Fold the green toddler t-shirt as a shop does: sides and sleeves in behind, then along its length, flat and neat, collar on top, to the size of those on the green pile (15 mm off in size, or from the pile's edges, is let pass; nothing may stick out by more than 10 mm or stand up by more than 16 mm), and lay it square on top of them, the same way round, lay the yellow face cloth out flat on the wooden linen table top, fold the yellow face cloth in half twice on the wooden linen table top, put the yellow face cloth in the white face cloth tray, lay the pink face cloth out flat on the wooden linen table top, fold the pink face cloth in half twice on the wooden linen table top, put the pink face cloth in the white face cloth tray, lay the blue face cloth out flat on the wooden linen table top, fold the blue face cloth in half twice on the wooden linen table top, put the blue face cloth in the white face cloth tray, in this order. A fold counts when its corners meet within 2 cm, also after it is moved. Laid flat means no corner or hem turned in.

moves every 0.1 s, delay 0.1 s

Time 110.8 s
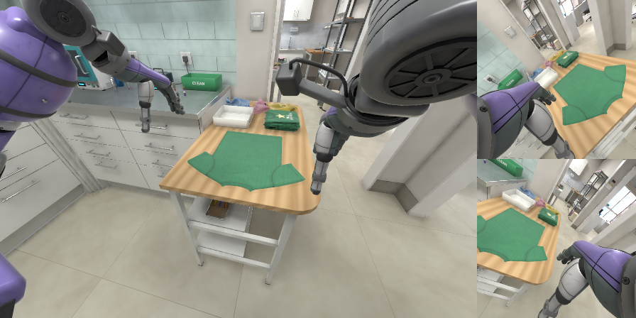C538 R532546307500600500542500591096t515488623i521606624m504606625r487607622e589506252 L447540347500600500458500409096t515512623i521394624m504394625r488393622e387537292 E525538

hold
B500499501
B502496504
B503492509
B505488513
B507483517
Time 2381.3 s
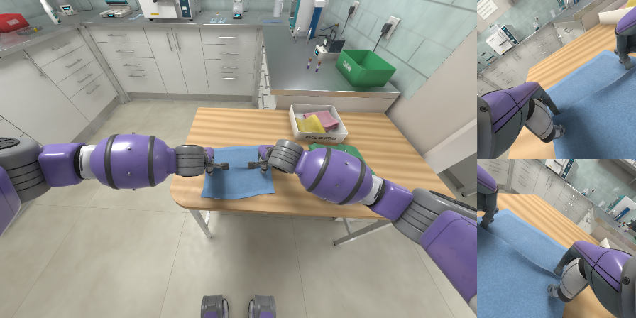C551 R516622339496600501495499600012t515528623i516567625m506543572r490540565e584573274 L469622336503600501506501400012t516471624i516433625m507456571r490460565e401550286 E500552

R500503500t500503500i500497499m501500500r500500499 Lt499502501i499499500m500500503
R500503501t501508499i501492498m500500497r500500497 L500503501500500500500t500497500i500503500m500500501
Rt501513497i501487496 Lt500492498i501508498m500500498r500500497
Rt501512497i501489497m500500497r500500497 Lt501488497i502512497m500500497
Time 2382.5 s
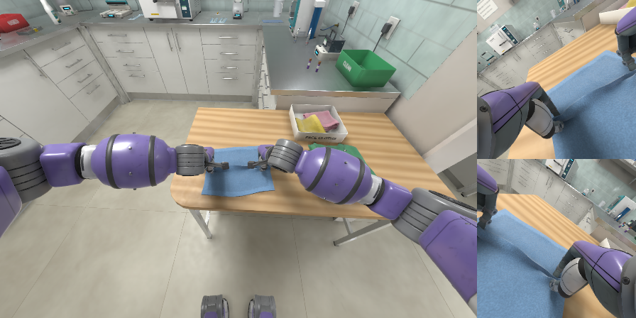C551 R516622339496600501495499600000t516537623i516558624m506544564r490541558e584573274 L469622337503600502506501400000t516463623i517443624m507456566r490459558e401551286 E500552

Rt500501500i500499500m500501501r500501500 Lt500501500i500499500m500499500r500499500
R501504500t500504499i500497499m500500501 L499503501i500499501m500500502r500500502
Rt500505499i501496499 Lt499503501i499498501m499501510r500502509
R501503501t500509497i501491497r500501500 Lt499500500m499501509r500502508
Rt501511497i502489497m500501499r500501499 Lt500493498i500505498m500500504r500500503
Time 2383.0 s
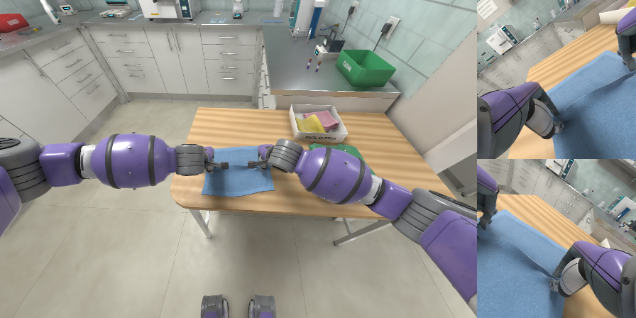C551 R516622339496600501495498600000t516537623i516558624m507544565r490542557e584573274 L469622337504600502506501400000t516464623i516442624m507457568r490459561e401551286 E500552

Rt501510497i502490497 Lt501487496i502511496m500500497r500500497
Rm500501499 Lm500500497r500500497
Rt501512496i502489496m500500499 L500502501m500500497r500500497
R500504501 Lm500500497r500500497
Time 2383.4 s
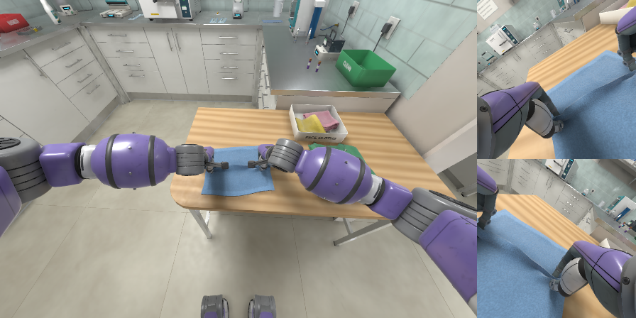C551 R516622339496600501495498600000t516538623i517557624m507545564r490543556e584573274 L469622337503600502506501400000t515462623i516443624m506457571r490460562e401551286 E500552

Ri501488496r500500499 L500503501m500500497
R500503501 Lt501488496m500500497r500499497
Lm500500497r500499497
R501503501t501513496 L499503501m500500497
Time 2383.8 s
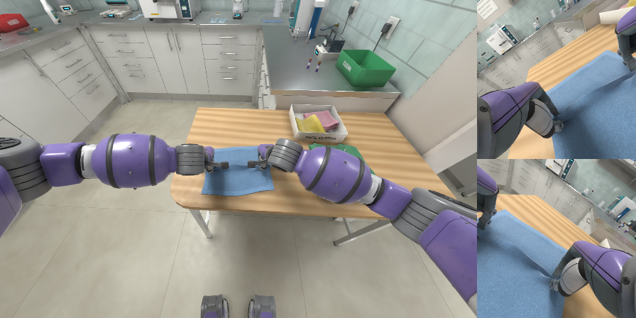C551 R516622340496600501495498600000t516538623i516556624m507545563r490543556e584573274 L469622337503600501506501400000t515462623i516443624m507457567r490460559e401551286 E500552

Lm500500497r500499498
Lm500499498
Ri502488495 Lr500499499
Rt501514495 L500502501m500499499r500499499
R501504501
L500503501
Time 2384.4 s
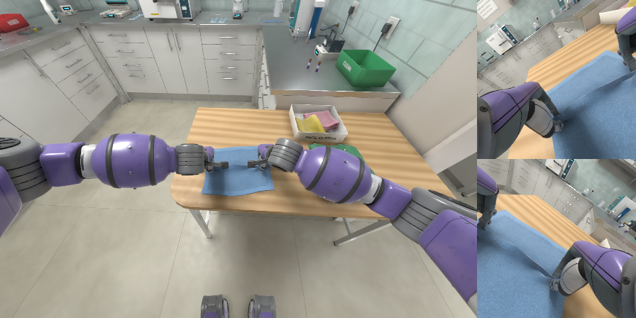C551 R516622340496600501495498600000t516538623i516557624m507545563r490543555e584573274 L469622337503600501506501400000t515462623i516443624m507455563r490457555e401551286 E500552

Li501510496
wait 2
R502499501 L499498501500501500500
R502493500500501500500 L500493500500502500500
R502488500500502500500 L500489500500502500500
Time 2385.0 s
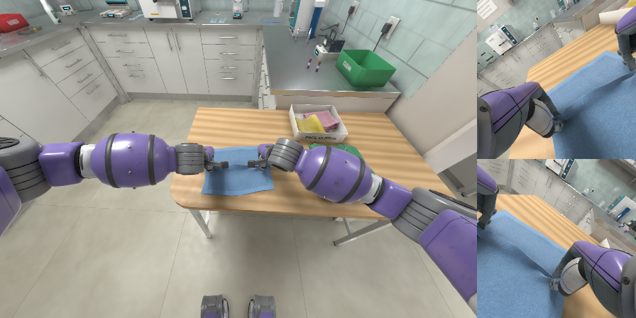C551 R516621340496600501495499600000t516538623i516557624m507545563r490543555e584573274 L469621337503600501505501400000t515461623i516443624m507455563r490457555e401550286 E500552

R502484498500503500500 L501485499500503500500
R502483497500503499500 L501484498500503500500
R502482497501503499500 L501482497501504500500
R502482495 L501482496
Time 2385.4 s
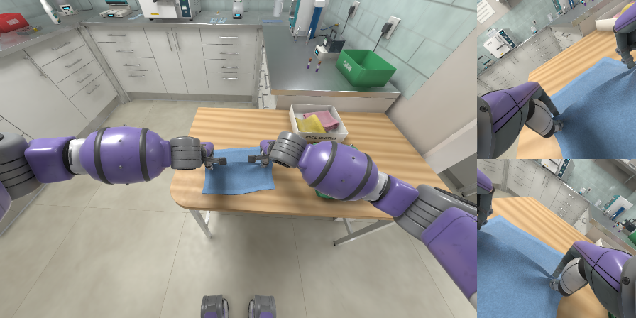C551 R517615339497600501499498600000t515538623i516557624m507545563r490543555e585572274 L469615336503600501501501400000t515461623i516443624m507455563r490457555e399548285 E500552

R502481492501501500500 L500482493
R501482487501501500500 L500483489501500500500e494490498
R500483484 L500482486
R499484481501500500500 L500483483502500500500
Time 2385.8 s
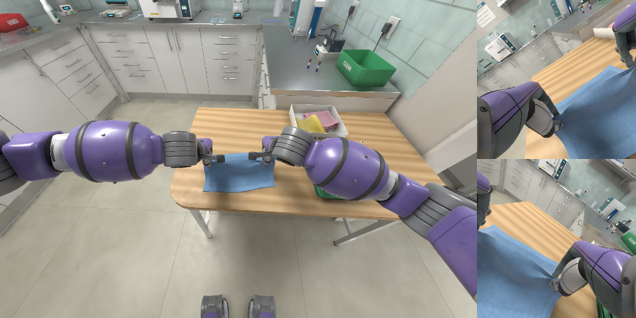C551 R518607334497600504501496600000t515538623i516557624m507545563r490543555e587570274 L469607332504600503500503400000t515461623i516443624m507455563r490457555e396543284 E500552

R499484479501500500500 L500484482
R499485479502500500500e506496499 L500485481501500500500
R500486480 L499485482501500500500
R500487481501500500500 L500487482501500500500
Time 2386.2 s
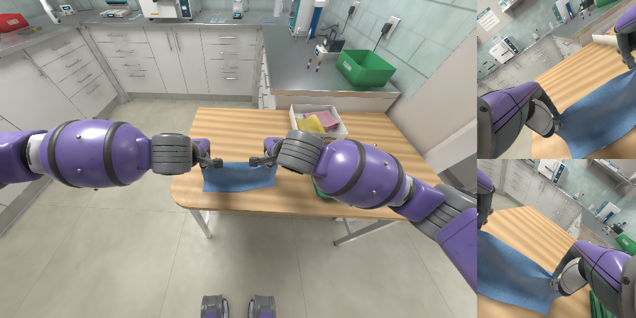C551 R517601326497600506501494600000t515538623i516557624m507545563r490543555e589569273 L469601326504600505500505400000t515461623i516443624m507455563r490457555e394542283 E500552

R500487482501500500500 L500487483501500500500
R500489482 L500489483501500500500e497494498
R500490482501500499500 L500490484501500500500
R500492483 L500492485
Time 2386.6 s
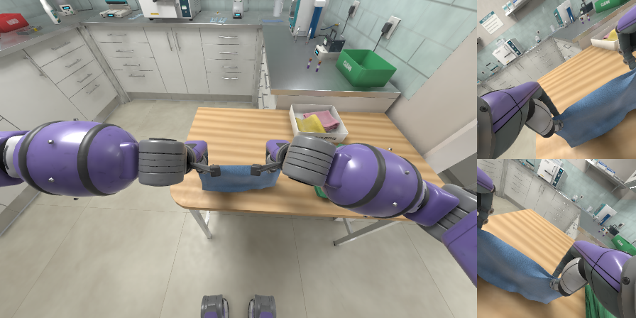C551 R517596319497600507501493600000t515538623i516557624m507545563r490543555e590568272 L469596319504600507500507400000t515461623i516443624m507455563r490457555e392541281 E500552

R500494485 L500493486501500500500
R500495487500500500500 L500494488
R499496489 L500495490
R500497493 L500497494
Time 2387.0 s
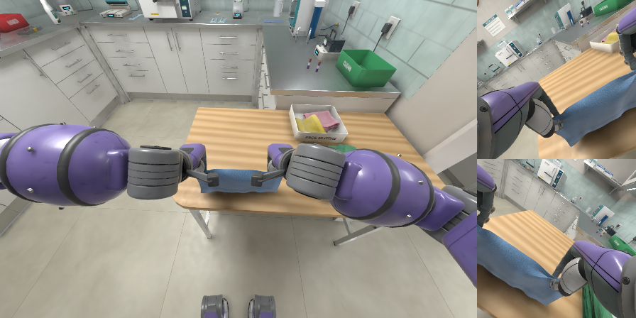C551 R517594313497600508501492600000t515538623i516557624m507545563r490543555e591568272 L469593313504600509500509400000t515461623i516442624m507455563r490457555e391540281 E500552

hold
hold
hold
hold
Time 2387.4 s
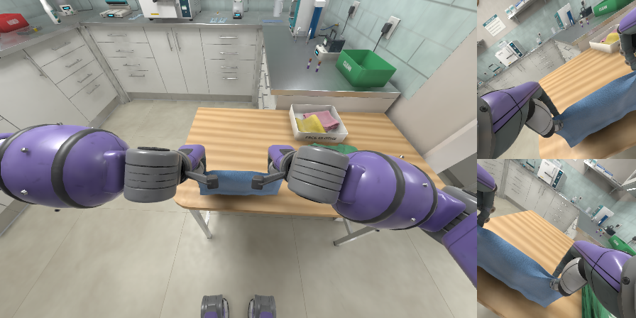C551 R517593312497600508501492600000t515538623i516557624m507545563r490543555e591568271 L469593312504600508500508400000t515461623i516442624m507455563r490457555e391540281 E500552

hold
hold
R499501502 L500501501
R499502503499500500500 L500502502498500501500
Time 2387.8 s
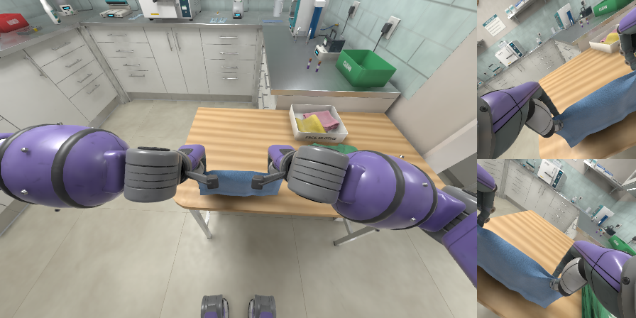C551 R517593312497600508501492600000t515538623i516557624m507545563r490543555e591568272 L469593312504600508500508400000t515461623i516442624m507455563r490457555e391540281 E500552

R499503504498500501500 L501503504497500501500
R500503505497500501500 L501503505497500500500
R500503507497500500500 L501504506497500500500
R499503508497500500500 L500504507496500500500
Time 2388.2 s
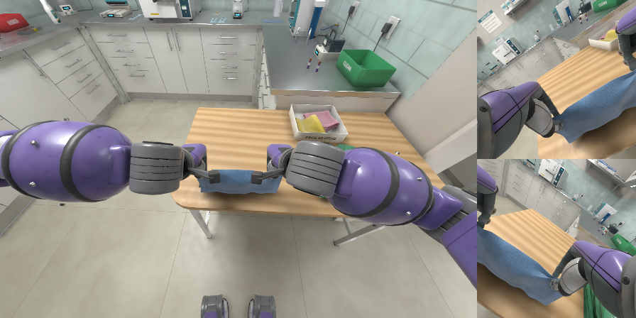C551 R517594314496600505501495600000t515538623i516557624m507545563r490543555e590568272 L469594314503600505500505400000t515461623i516443624m507455563r490457555e392540281 E500552

R499504508496500500500 L501503508496500500500
R500504509495500500500 L501503509496501500500
R500503510495500500500 L500504510495501500500
R500503511495500500500 L499505511494500500500
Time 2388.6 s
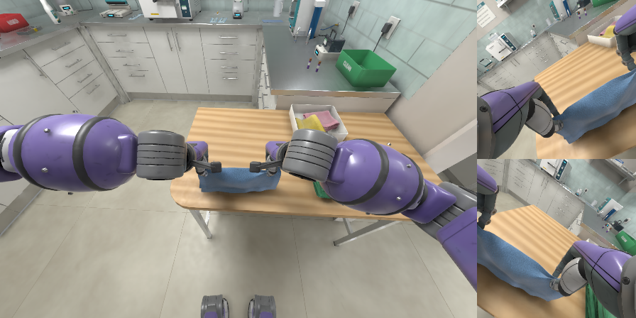C551 R517596317497600498501502600000t515538623i516557624m507545563r490543555e589568274 L469596317503600498499498400000t515461623i516443624m507455563r490457555e393539282 E500552

R500504512495500501500 L499505512494500500500e505495505
R501505513494500501500e498495506 L500504513495500500500
R501506513494500500500 L500505513495500500500
R500506514494500500500 L500505514494500500500
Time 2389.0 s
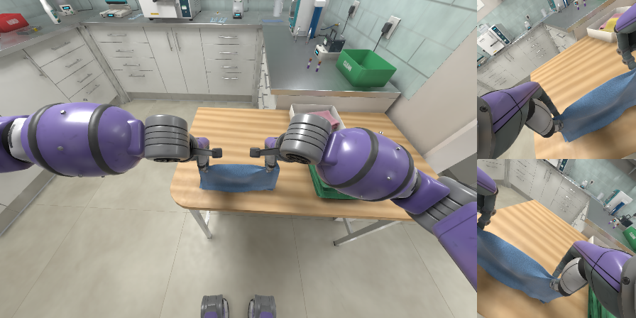C551 R517598322496599490501510599000t515538624i516557624m507545563r490543555e587566276 L469598322503599490499490401000t515461623i516443624m507455563r490457555e394537284 E500552

R500508514493500500500 L500507514493500500500
R500508515492500500500 L500508515492500500500
R500509516492499500500 L500510515492500500500i502510497
R500510517492500500500 L500511516492500500500
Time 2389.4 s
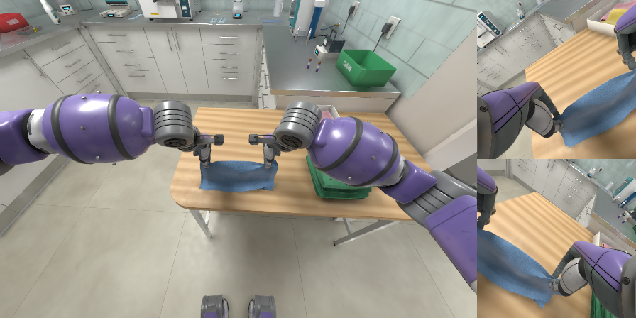C551 R517601328496598479500521598000t515538624i516556624m507545563r490543555e584566279 L469601328503598479499479402000t515462623i516443624m507455563r490457555e397538287 E500552

R500512516492500500500 L500512517492500500500
R500512516493500500500 L500512516492500500500
R500512516493500500500 L500512516492500500500t501488496i501511496
R500512515492500500500i502488496 L500512515493500500500
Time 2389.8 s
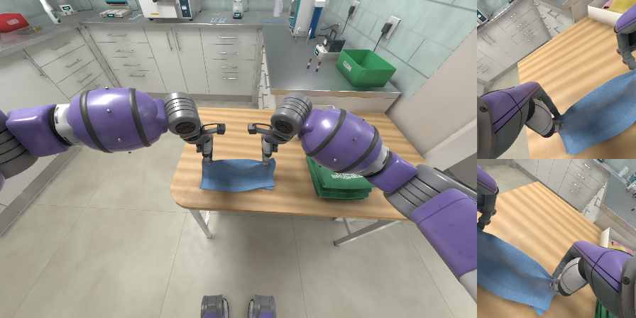C551 R517605333496595470500530595000t515538624i516556624m507545563r490543555e581566282 L469605333503595469499469405000t515462623i517443624m507455563r490457555e401539289 E500552

R500512514492500500500 L500512514493500500500
R500511513493500500500 L500512513493499500500
R500510513494500500500 L500511513494499500500
R500510512495500500500 L500511512494500500500
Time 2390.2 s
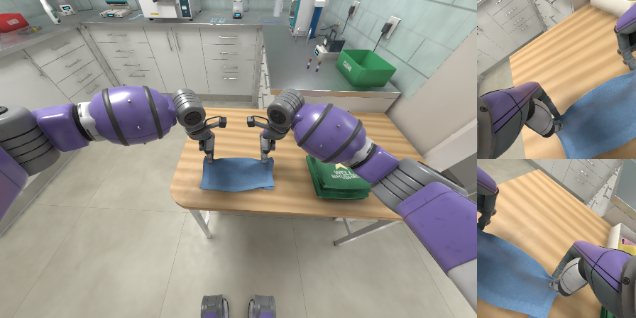C551 R517610339496591459500541591000t515537624i516556624m507545563r490543555e575566285 L469610339503591459500459409000t515462623i516443624m507455563r490457555e406541292 E500552

R500510511495500500500 L500510511494500500500t502487495
R500510510494500500500 L500509510495500500500
R500509510495500500500 L500508509495500501500
R500508509495500500500 L499508509495500501500e514501506
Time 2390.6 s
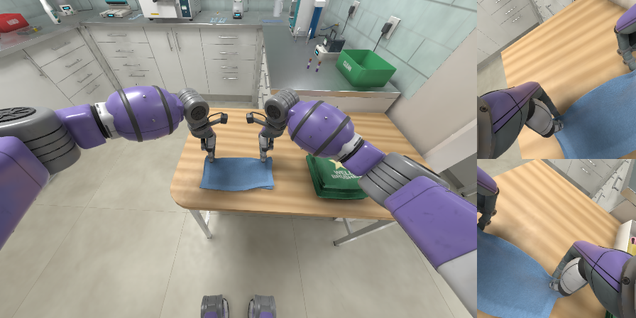C551 R517614343496587451500549587000t515537624i516556624m507545563r490543555e569565289 L469614343503587451500451413000t515462623i516444624m507455563r490457555e413544295 E500552

R500508507496500500500 L500508508496500500500e513501506
R500507506496500500500 L500507507497500500500
R500506506497500500500 L500507505497500500500
R500505506497500500500 L500505504497500500500
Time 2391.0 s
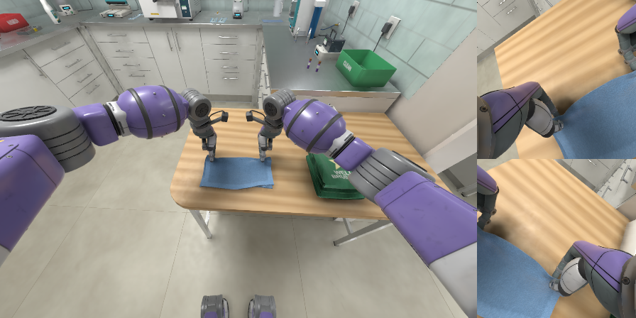C551 R517617346496584446500554584000t515537624i516555624m507545563r490543555e565564291 L469617346503584446500446416000t515462623i516444624m507455563r490457555e418545297 E500552

L500503503498500500500
hold
hold
hold
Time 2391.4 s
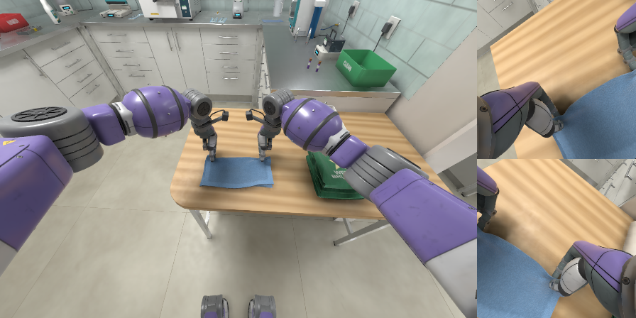C551 R517618347496583445500555583000t515537624i516555624m507545563r490543555e563564292 L469618347503583444500444417000t515462623i516444624m507455563r490457555e420545298 E500552

R500502501 L499502501
R500504502 L499504502
R500503501 L500503501
R500500499 L500500499t501488496i501509497
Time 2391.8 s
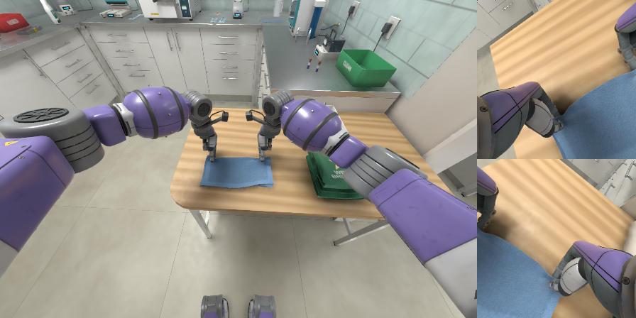C551 R517619347496583445500555583000t515537624i516555624m507545563r490543555e563564292 L469619347503583444500444417000t515462623i516444624m507455563r490457555e420546298 E500552

R500498498t501510496i501492497m500500502r500499502 L500498498t501490497i501508498
R500498497t500501499i500501500m500499504r500499505 L500498498t501491497i501507498
Rt500496500i499505501m500499509r500496507 L500498498t501494498i501504499m500500502r500501503
R500499498t500495501i499506502m500499506r500497507 L500499498t501501500i500499500m500501507r500501505
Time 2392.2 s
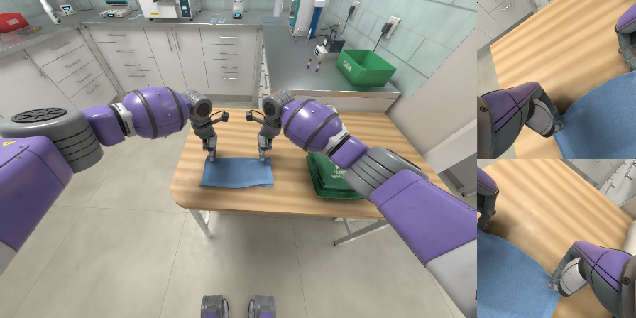C551 R517618346496583445500555583000t515536624i516557624m507544566r490542559e563564292 L469618346503583444500444417000t515462624i516444624m507455563r490457555e420546298 E500552

R500498498t500492501i499508501r500499506 L500499498t500507501i499493501r500504507
R500498497t500496500i500504500m500500502 L500499497t500506501i499495501m499501509r500502507
Rt500495500i500504500 L500498497t500509501i499492501r500501506
R500499499t500499500i500501500m499500502 Lt500503500i499497500
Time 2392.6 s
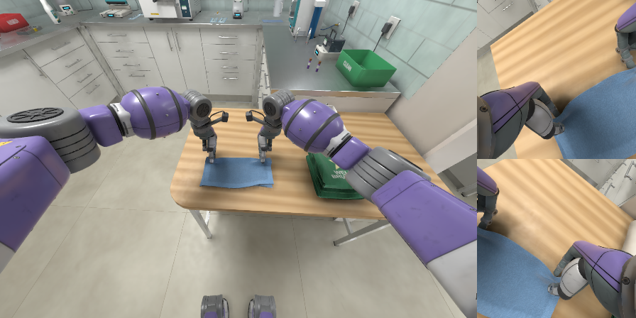C551 R517617345496583445500555583009t515530624i515564625m507543572r490540566e564564291 L469618345503583444500444417006t515468625i516438625m506457572r490461564e419545297 E500552

R500498502501500500500t500497500i500503500m499500502 L500498503501500500500t500504500i500496500
R500498506502500500500 L500498507502500500500t500501500i500499500
R500498509503500500500t500498500 L500498509503500500500t500503500i500498500
R500499510503500499500t500498500i499502500 L500499509503500500500i500498500
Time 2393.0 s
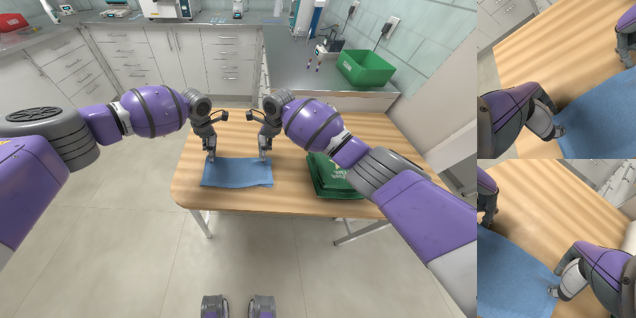C551 R517617347496585447500553585013t515527624i516567625m506544574r490540566e564564292 L469617347503584446500446416012t515473625i515434625m506457574r490460566e419545297 E500552

R500499510503500499500 L500499510503500500500
R500498509503500500500 L500498509504500499500t500502500i500498500
R500493504505500500500i500501500 L501493505506500499500
R500487500508500500500t500499500i500501500 L500487500508500500500
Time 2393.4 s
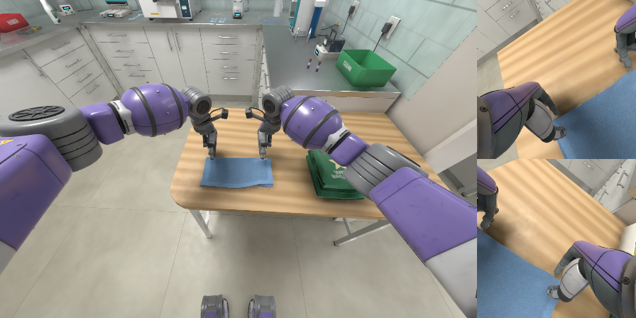C551 R517616351497587450500550587015t515525624i515568626m506544574r490540566e563563292 L469616351503587450499450413016t515475625i516432625m506457574r490460566e420545298 E500552

R500484498509500500500e517498495 L500484498509500500500i499499500
R500484498510500500500t500499500i500501500e517497495 L500483498509500500500t500501500i499499500
R500484498509500500500t500499500 L500484498509500500500
R500485498509500500500t500499500i500502500 L500485498509500500500t500501500i500498500
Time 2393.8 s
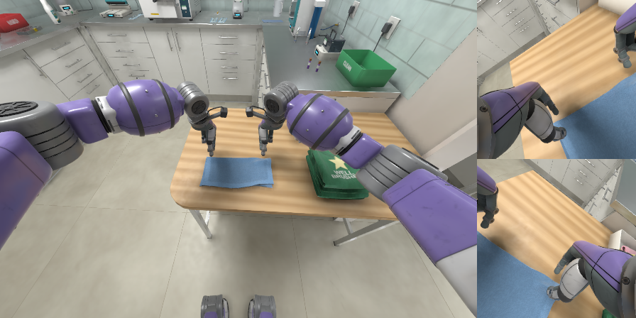C551 R517610351497592462500538593016t515525624i515569626m506544574r490540566e568563291 L470610351503592462499462408017t515476625i515431625m506457574r490460566e414542296 E500552

R500485498509500500500t500499500 L500485498509500500500e487490495
R500486498508500500500 L500485498509500500500i500499500
R500490498505500500500 L500490499
hold
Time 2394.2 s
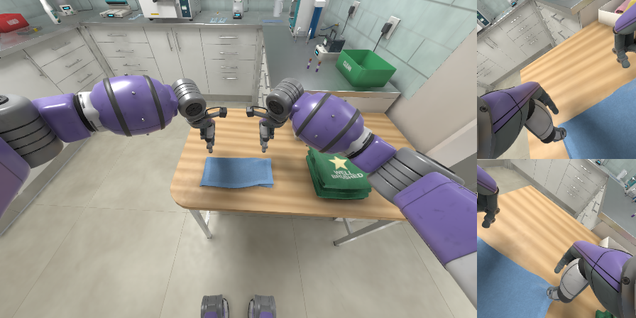C551 R517604350497596474501526597018t515524624i515571626m506544574r490540566e574562289 L469604350503597474499474403018t515476625i515430625m506457574r490460566e408538294 E500552

L500500500
L500500500500500500500
hold
Rt500499500 Lt500501500
R499498498501498500500 L500499499501502499500
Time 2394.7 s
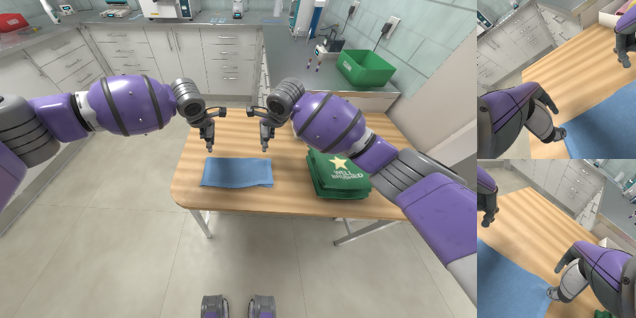C551 R517604350497596474501526597018t515524624i515571626m506544574r490540566e574562288 L469604350503597474499474403018t515476625i515430625m506457574r490460566e408538294 E500552

R498497496502495500500t500498500i499501500 L500498498501505499500t500502500i500499500
R498496493503493500500 L500496497502507499500
R498496492503492500500i500502500 L500495497502508498500i499498500
R499495492503491500500i500501500 L500495497503509498500
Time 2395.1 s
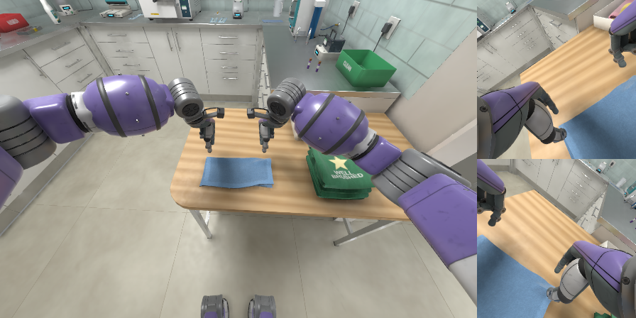C551 R516603348499597477494523597020t514522624i515571626m506544574r490540566e576562287 L469603349503597476492476403020t515478625i515429625m506457574r490460566e405538292 E500552

R498495492503490500500t501498500i500502500 L500496496503510498500t501502500i500498500
R498496491504489500500 L500496496503510498500t500502500
R498496490504489500500t500498500i500502500 L500496496503511498500t500502500i500498500
R497496489504488500500 L501495496503512497500
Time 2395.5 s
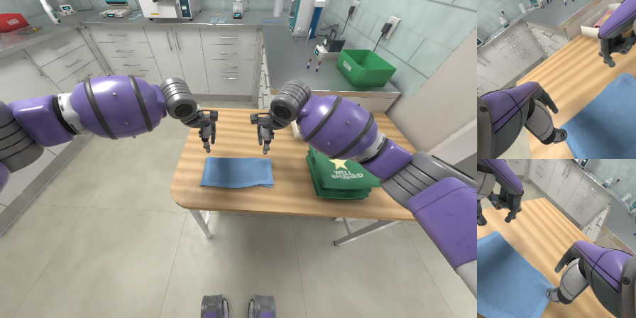C551 R516601346502598481482519596022t515521624i515573626m506544574r490540566e579562286 L469601348502598479480480404023t515479625i515427625m506457574r490460566e403538291 E500552

R497496489505487500500t500498500i500502500 L502496496504513497500t500502500i500498500
R497497489505487500500 L502496497504513497500
R497497489505487500500t500497500i500502500 L502497497504513497500t500502500i500498500
R497497489505486500500 L502497497504514497500t500502500e493497495
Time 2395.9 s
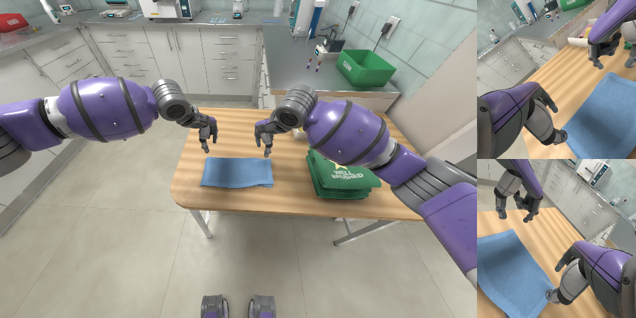C551 R515599341504599488465512593025t515519624i515575626m506544574r490540566e583562283 L470600347503599484463486408025t515481625i515425625m506457574r490460566e399538288 E500552

R497498489505485500500i500502500 L502499497504514497500t500502500i500498500
R497499488505485500500t500498501 L503498497504514497500t500502500
R497499488505485500500i500502500 L503499497504514497500t500502500i500498500
R497499489505485500500t500498500 L503499498504515497500t500502500
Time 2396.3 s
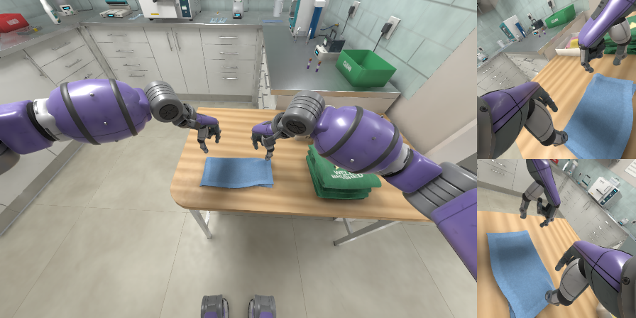C551 R514599337506600497447506584029t515516624i515577626m506544574r490540566e587562280 L471599346504599489445493417029t515483625i515423625m506457574r490460566e396537286 E500552

R497500490505485500500i499502500 L504500498504515497500t500502500i499498500
R496500490504485500500t500498500 L505500499502515497500t501503500i500498500
R496501490503485500500t500498500i500502500e508495497 L506501499500515498500t500502500i500498500
R494502491502484500500t500498500i500502500 L507502500499516499500t500502500i500498500
